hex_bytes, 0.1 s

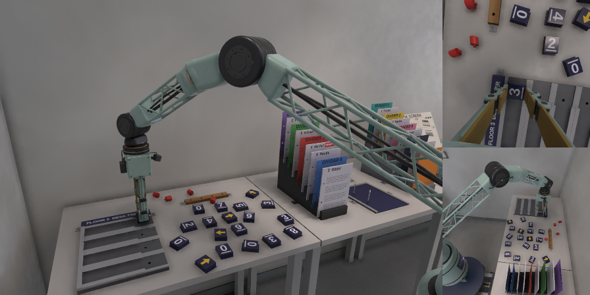R -298 579 983, 0 100 0, 38 0 -92, 49. Base. Camera 639, 0 31 95, 100 0 0

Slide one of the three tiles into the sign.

8007FE83D800800800C6C800800800
